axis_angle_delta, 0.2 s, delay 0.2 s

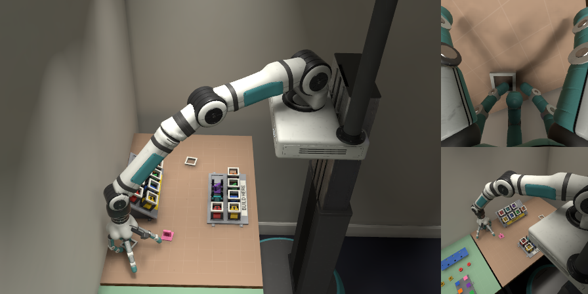R 662 280 874, -1 0 -100, 99 11 -1, 89, tips 0 -119 127, 111 -36 129, 11 15 147, 12 -17 93, -18 -6 147. Base. Camera 361 1300 2219, -1 -76 -65, -100 0 3

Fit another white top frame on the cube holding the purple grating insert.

position: 0.0 0.0 -0.7; rotation: 0.35 -0.93 0.13 0.1; gripper: 8.9; thumb: 0.0 0.0 0.0; middle: -0.2 -0.3 0.0; ring: 0.0 0.0 0.0; little: 0.3 0.1 0.0
